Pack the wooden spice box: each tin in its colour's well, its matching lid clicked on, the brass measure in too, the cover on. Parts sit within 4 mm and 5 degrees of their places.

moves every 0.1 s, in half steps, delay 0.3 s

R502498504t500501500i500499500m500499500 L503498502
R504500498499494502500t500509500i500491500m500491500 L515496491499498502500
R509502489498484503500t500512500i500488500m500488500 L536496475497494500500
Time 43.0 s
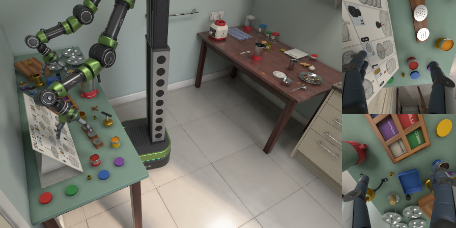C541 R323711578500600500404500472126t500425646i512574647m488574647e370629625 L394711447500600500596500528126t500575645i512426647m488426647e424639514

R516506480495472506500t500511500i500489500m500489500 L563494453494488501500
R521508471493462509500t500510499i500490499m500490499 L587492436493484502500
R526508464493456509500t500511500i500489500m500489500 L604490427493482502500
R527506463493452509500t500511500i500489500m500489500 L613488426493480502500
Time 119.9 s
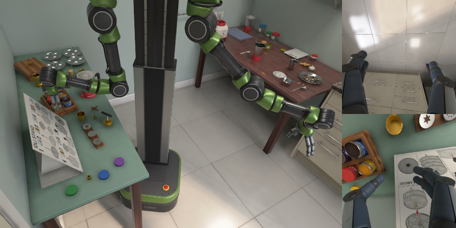C541 R353714500498600499549500413060t500461645i512538646m488538646e438684515 L685722454513599494463511592126t500575645i512426647m488426647e606651475

R579500379497454498500
R582504381497454498500
R590512387498452499500
R596516392500452497500
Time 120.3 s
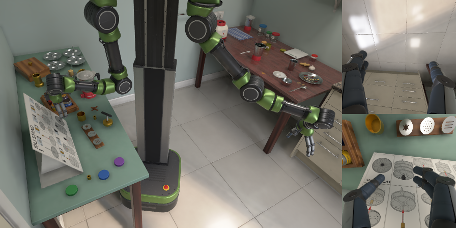C541 R366712481499600500568501427060t500461645i512538646m488538646e440684520 L685721454513599494463511592126t500575645i512426647m488426647e606651475

R602522400500450497500
R609524408500450497500
R615530420498450499500
R622532431498450499500
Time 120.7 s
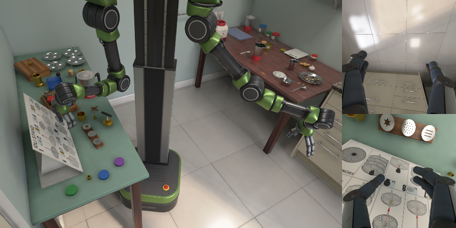C541 R380713463499600500585501447060t500461645i512538646m488538646e437684524 L685722454513599494463511592126t500575645i512426647m488426647e606651475

R627536440498450499500
R631538448500450497500
R633540455500450497500
R635542459500450497500
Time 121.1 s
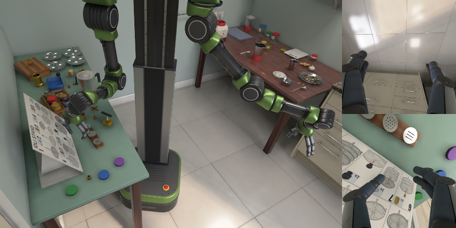C541 R398717450499600500596501473060t500461645i512538646m488538646e432684527 L685721454513599494463511592126t500575645i512426647m488426647e606651475

R635544465500450497500
R635546469500450497500
R631548476500450497500
R624552479500450497500
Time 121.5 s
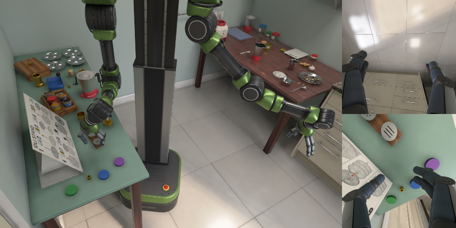C541 R419724442499600500600501500060t500461645i512538646m488538646e427684526 L685722454513599494463511592126t500575645i512426647m488426647e605651475

R604550485500454497500
R577546490500462497500
R544534496500474497500
hold
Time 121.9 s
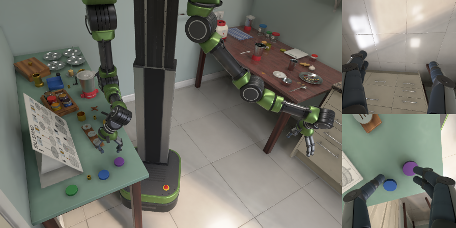C541 R440731438499600500596501527060t500461645i512538646m488538646e424684522 L685722454513599494463511592126t500575645i512426647m488426647e605651475

hold
R502502501
hold
hold
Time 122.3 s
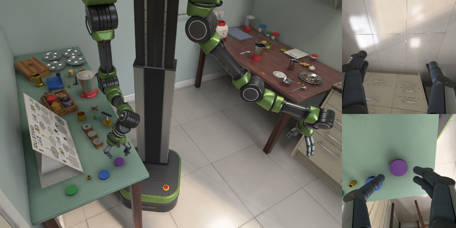C541 R448736437500600500591500541060t500461645i512538646m488538646e424684520 L685722454513599494463511592126t500575645i512426647m488426647e605651475

R497516498
R495534496
R494552498
R496558499
R497554500
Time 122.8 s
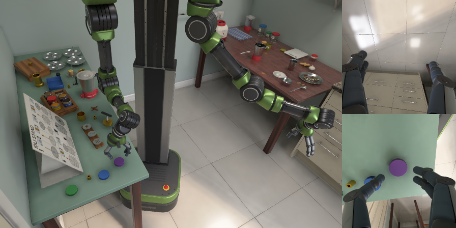C541 R448738436500600500591500541060t500461645i512538646m488538646e424684520 L685722454513599494463511592126t500575645i512426647m488426647e605651475

R497542500
R497526500
hold
R499504502
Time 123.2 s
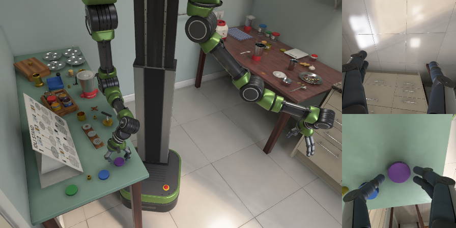C541 R448746436500600501591500541060t500461645i512538646m488538646e424685520 L685721454513599494463511592126t500575645i512426647m488426647e605651475

hold
hold
Rt500508500i500492500m500492500
Rt500512500i500488500m500488500
Rt500511500
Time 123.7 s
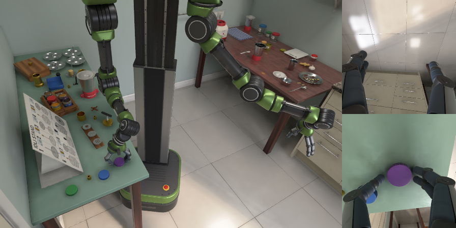C541 R447749436500600500591500541060t500461645i512538646m488538646e424685519 L685722454513599494463511592126t500575645i512426647m488426647e605651475

Rt500505499i500496499m500496499
Rt500515496i500489497m500490497
Rt500525491i500481494m500482494
R493488502499504502500t500526491i500479494m500481495
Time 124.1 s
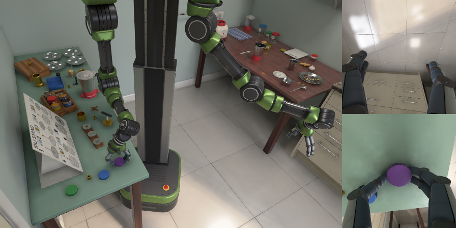C541 R447749436500600500591500541046t500467645i512531647m488530647e424685519 L685722454513599494463511592126t500575645i512426647m488426647e605651475

R483470505499510502500t500527491i500477494m500479495
R459454506499522502500
R430444511500534500500m500479494
R404444515500544500500
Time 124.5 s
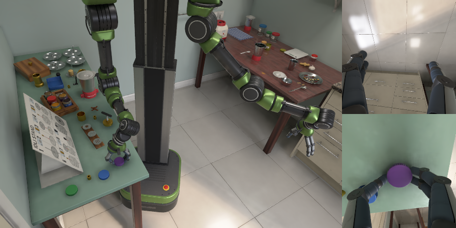C541 R447748436500600500592500540042t500470644i512531646m488529646e424685519 L685722454513599494463511592126t500575645i512426647m488426647e605651475

R386446522500548500500
R378448525500550500500
R375450528500550500500
R374454533500552500500
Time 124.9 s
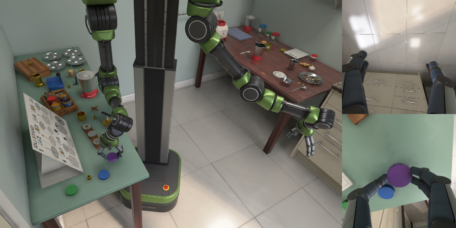C541 R436740437500600500597500523042t500470644i512531646m488529646e424684522 L685722454513599494463511592126t500575645i512426647m488426647e605651475

R373456537500552503500
R372458542500552503500
R373458547500552503500
R374460556502550501500
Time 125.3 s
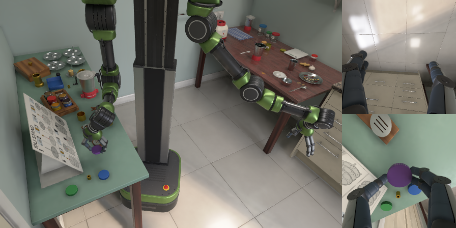C541 R417732442501600500600499495042t500470644i512531646m488529646e427684526 L685721454513599494463511592126t500575645i512426647m488426647e605651475

R378464564502550501500
R383466573502550501500
R386470583500552503500
R390472594500552503500
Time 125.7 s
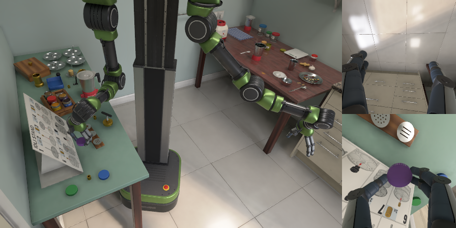C541 R397725449501600500594499467042t500470644i512531646m488529646e431684527 L685721454513599494463511592126t500575645i512426647m488426647e606651475

R395476603500550503500
R403480612502548501500
R408484619502546501500
R416488625502546501500
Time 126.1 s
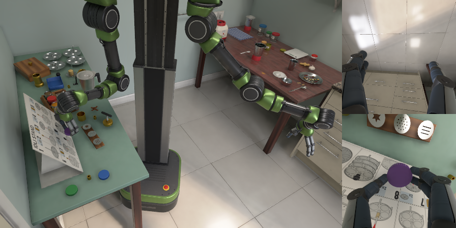C541 R379721462500600499581499442042t500470644i512531646m488529646e436684525 L685721454513599494463511592126t500575645i512426647m488426647e606651475

R421490629502544501500
R427492634502542501500
R432496637502542501500
R436498638502540501500
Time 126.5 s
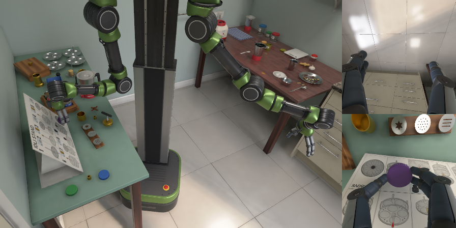C541 R366718481500600499564499423042t500470644i512531646m488529646e440684522 L685721454513599494463511592126t500575645i512426647m488426647e606651475

R439500641502540501500
R442500640502538501500
R444502642503538500500
R445504643503538500500
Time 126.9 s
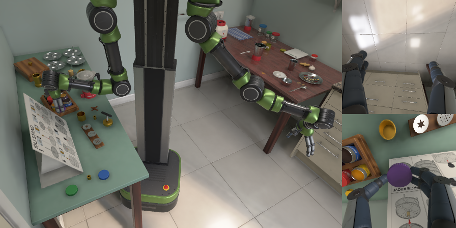C541 R355717502500600499545499410042t500470644i512531646m488529646e441684516 L685721454513599494463511592126t500575645i512426647m488426647e606651475

R445506643503538500500
R448510643503538500500
R450514644502538501500
R455520630502538501500
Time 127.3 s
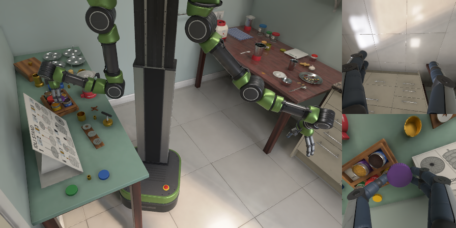C541 R347717525500600499525499403042t500470644i512531646m488529646e435685512 L685721454513599494463511592126t500575645i512426647m488426647e606651475

R463528611502534501500
R472528577503526500500
hold
R492510519
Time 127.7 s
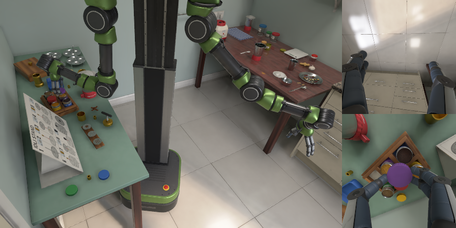C541 R340719546500600499504499400042t500470644i512531646m488529646e423685512 L685721454513599494463511592126t500575645i512426647m488426647e606651475

hold
hold
hold
R496528499
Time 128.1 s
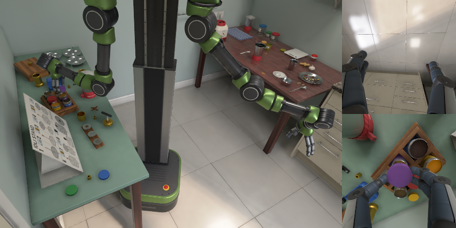C541 R337722554500600500495500400042t500470644i512531646m488529646e417684514 L685721455513599494463511592126t500575645i512426647m488426647e606651475

R491552498
R494568498
R496564499
R497544500
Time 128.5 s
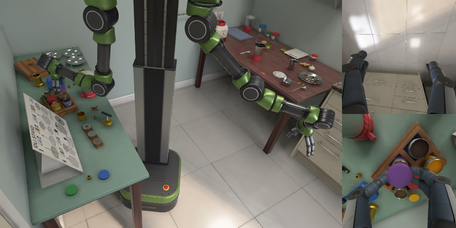C541 R337724554500600500495500400042t500470644i512531646m488529646e418684514 L685721454513599494463511592126t500575645i512426647m488426647e606651475

hold
hold
hold
R499502502t500525492i500476493
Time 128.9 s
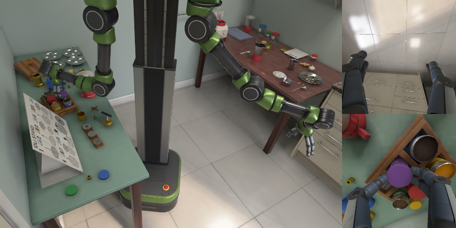C541 R337733553500600500495500400042t500470644i512531646m488529646e418684514 L685721454513599494463511592126t500575645i512426647m488426647e606651475

hold
R499506502
R499514502
R499524502
R499528502
R499530502
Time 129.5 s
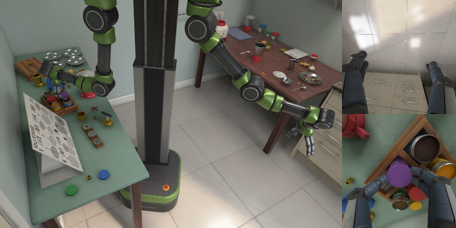C541 R337734553500600500495500400042t500470644i512530646m488529646e418684514 L685721454513599494463511592126t500575645i512426647m488426647e606651475

R499530502500500500500
R499520502t500526492i500479495
R499506502
R499490502
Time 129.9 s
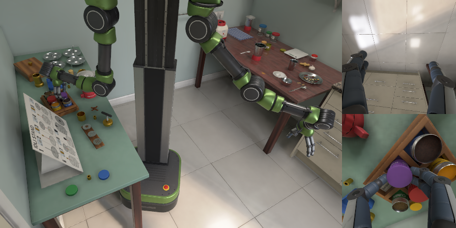C541 R337735553499600500495500400042t500470644i512530646m488529645e418684514 L686722454513599494463511592126t500575645i512426647m488426647e606651475

R499478502
R499472502
hold
hold
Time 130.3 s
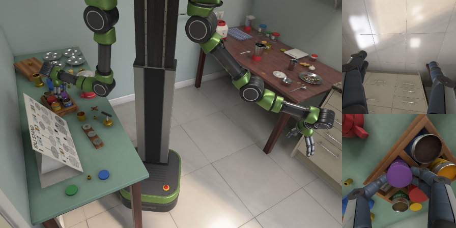C541 R337735553499600500495500400042t500470644i512530646m488529646e418685514 L685722454513599494463511592126t500575645i512426647m488426647e605651475

hold
hold
hold
hold
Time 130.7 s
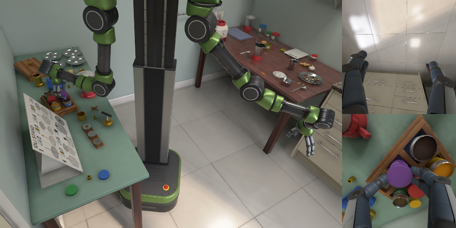C541 R337732553499600500495500400042t500470644i512531646m488529646e419685514 L685721454513599494463511592126t500575645i512426647m488426647e606651475

Rt500526491i500477493
R499504502
R499512502
R499518502
R498524503
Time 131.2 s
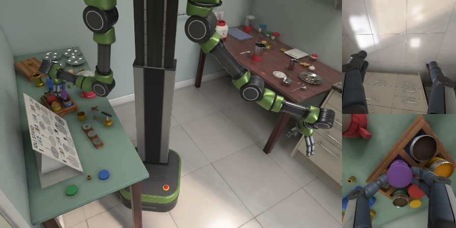C541 R337732553500600500495500400042t500470644i512531646m488529646e419684514 L685721454513599494463511592126t500575645i512426647m488426647e606651475

R498520503
R498514503
hold
hold
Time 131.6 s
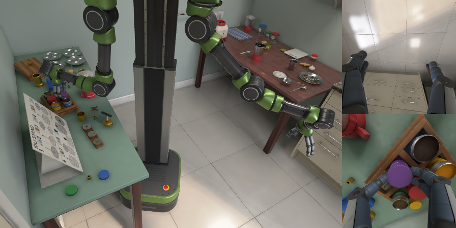C541 R337734553500600500495500400042t500470644i512531646m488529646e419685514 L685721454513599494463511592126t500575645i512426647m488426647e606651475

Rt500520494i500483496m500484496
Rt500507499i500494499m500494499
Rt500499500i500501500m500501500
Rt500498500i500502500m500502500
Rt500498500i500503500m500503500
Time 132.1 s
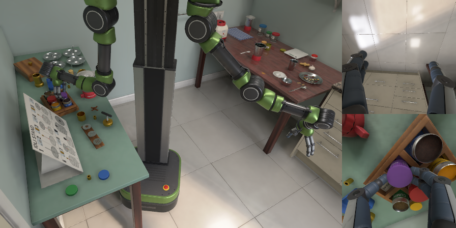C541 R337735554499600500495500400042t500470644i512530646m488529646e419684514 L685722454513599494463511592126t500575645i512426647m488426647e606651475

Rt500497500i500504500m500504500
Rt500494500i500505500m500506500
R499502502t500494501m500505501
Rt500496501
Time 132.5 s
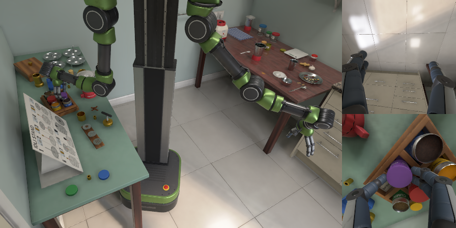C541 R337735554499600500495500400048t500467644i512533646m488532646e419685514 L685721454513599494463511592126t500575645i512426647m488426647e606651475

hold
R499496502
R497474500
R488448498500496500500
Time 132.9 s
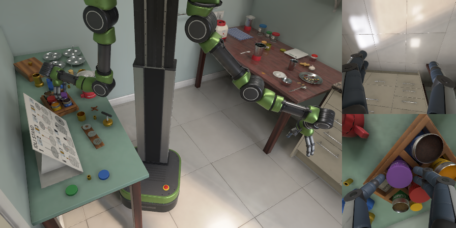C541 R337735554499600500495500400059t500461645i512537646m488538647e419685514 L685721454513599494463511592126t500575645i512426647m488426647e606651475

R453438488500486500500
R415446478500474500500
R383464471500466500500
R365484467498462499500
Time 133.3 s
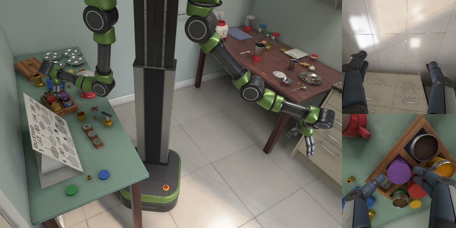C541 R336731553499600501496500400059t500461645i512537646m488538647e418684514 L685721454513599494463511592126t500575645i512426647m488426647e606651475

R361502466498462499500
R362518464500462500500
R365532464500464500500
R372542465499466502500
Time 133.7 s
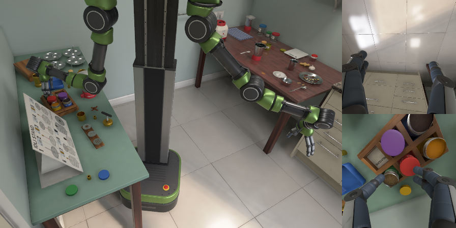C541 R318725549500600500514500401059t500461645i512537646m488538647e406682515 L685721454513599494463511592126t500575645i512426647m488426647e606651475

R396550471499470502500
R425554479499476502500
R457542489
hold
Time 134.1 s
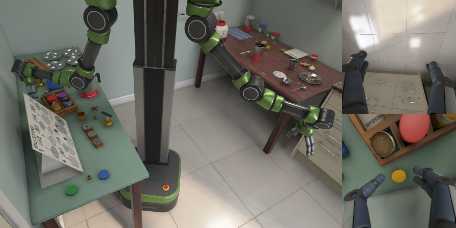C541 R297730543501600500533500406059t500461645i512537646m488538647e390677516 L685721454513599494463511592126t500575645i512426647m488426647e606651475

hold
hold
hold
hold
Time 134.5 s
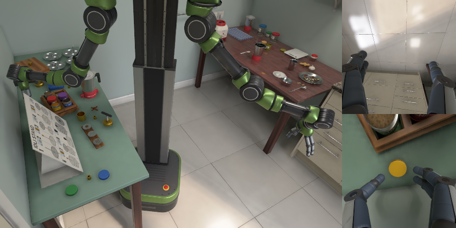C541 R290736541500600500541500409059t500461645i512537646m488538647e382673516 L685721454513599494463511592126t500575645i512426647m488426647e606651475

R496518505
R492536507
R491554508
R492562507
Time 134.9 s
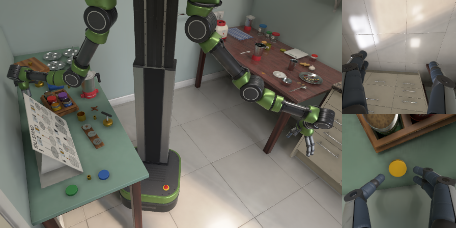C541 R290736541500600500541500409059t500461645i512537646m488538647e382673516 L685721454513599494463511592126t500575645i512426647m488426647e606651475

R496558505
R498546503
R499528502
hold
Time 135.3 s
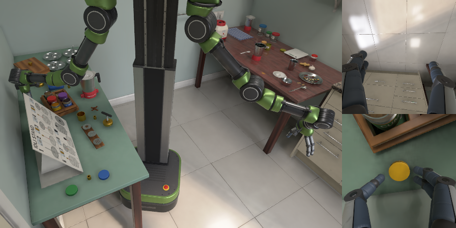C541 R288744542500600500541500409059t500461645i512537646m488538647e380671517 L685721454513599494463511592126t500575645i512426647m488426647e606651475

hold
hold
Rt500504500i500496501m500496500
Rt500512500i500488501m500488500
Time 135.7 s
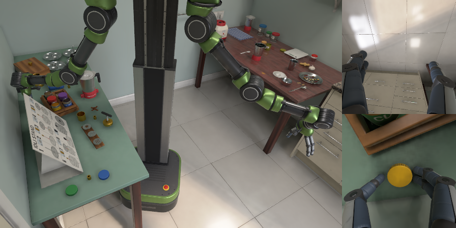C541 R288749542500600500541500409059t500461645i512537646m488538647e378670517 L685721454513599494463511592126t500575645i512426647m488426647e606651475

Rt500512500
Rt500507499i500495499m500494499
Rt500516495i500488496m500488496
Rt500526491i500481494m500480494
R502496501t500526490i500480494m500479494
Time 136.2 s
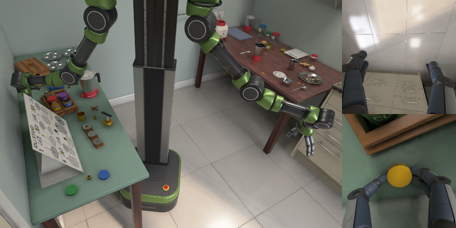C541 R288749542500600500541500409046t500468646i512531647m488531647e378670517 L685721454513599494463511592126t500575645i512426647m488426647e606651475

R510476497502502501500t500527491i500478494m500477494
R523450490502506501500t500526491i500477494
R549426480500512500500
R576414469500516500500m500476493
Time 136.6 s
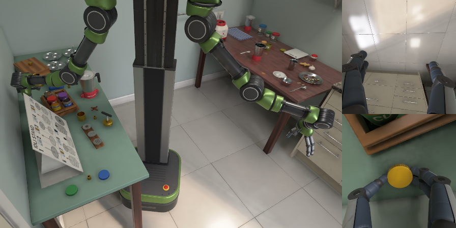C541 R288749542500600500541500409042t500471644i512530646m488531646e378670517 L685721454513599494463511592126t500575645i512426647m488426647e606651475

R597412462498520499500
R608414458500522500500
R616422460498522499500
R623432465498522499500
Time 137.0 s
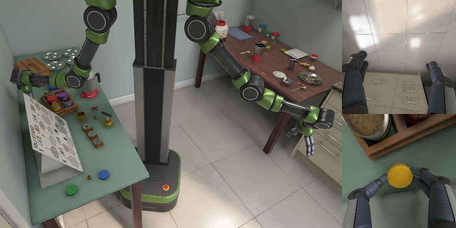C541 R294739540499600500536501407042t500471644i512530646m488531646e386675515 L685721454513599494463511592126t500575645i512426647m488426647e606651475

R632444472500522497500
R631458479500522497500
R615480487500520497500
R591500491500518497500
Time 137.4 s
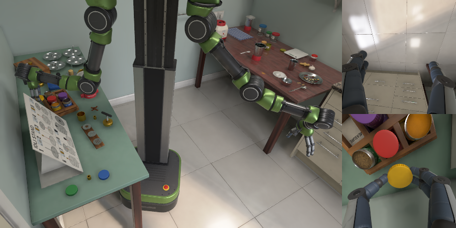C541 R312726533498600500525501403042t500471644i512530646m488531646e402681512 L685721454513599494463511592126t500575645i512426647m488426647e606651475

R557510496
hold
hold
hold
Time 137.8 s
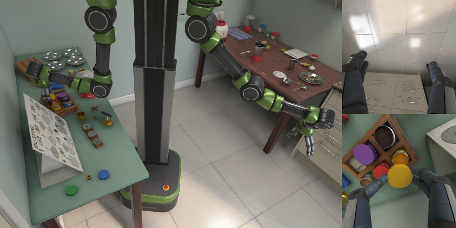C541 R331721529499600500514501401042t500471644i512530646m488531646e418684511 L685722454513599494463511592126t500575645i512426647m488426647e606651475

hold
hold
R498528503497500498500
R495552503492500497500
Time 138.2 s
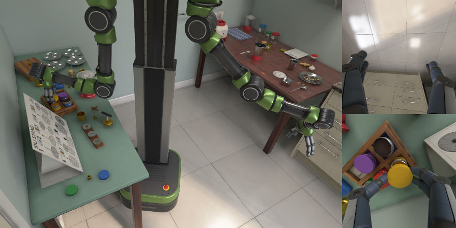C541 R335722529500600501511501401042t500471644i512530646m488531646e421685511 L685721454513599494463511592126t500575645i512426647m488426647e606651475

R495568503
R495564503
R498544503
hold
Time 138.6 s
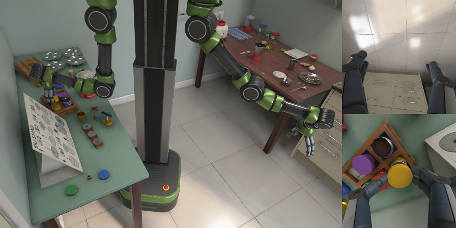C541 R335725529501600499511499401042t500471644i512530646m488531646e421685511 L685722454513599494463511592126t500575645i512426647m488426647e606651475

hold
hold
hold
R499510502
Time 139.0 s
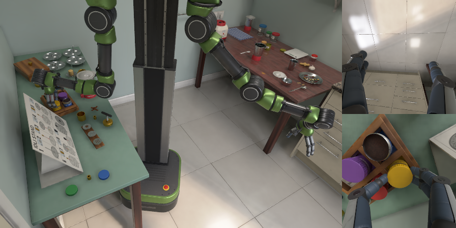C541 R334734529501600497511497401042t500471644i512530646m488531646e421685511 L685721454513599494463511592126t500575645i512426647m488426647e606651475

R499520502
R499528502
R499530502
R499530502
R499526502i500478494m500477494
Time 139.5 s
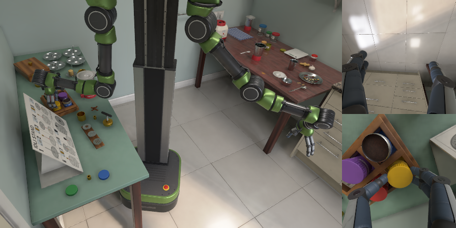C541 R335735529501600497511497401042t500471644i512530646m488531646e421685511 L685721454513599494463511592126t500575645i512426647m488426647e606651475

R499512502
R499498502
R499484502
R499474502
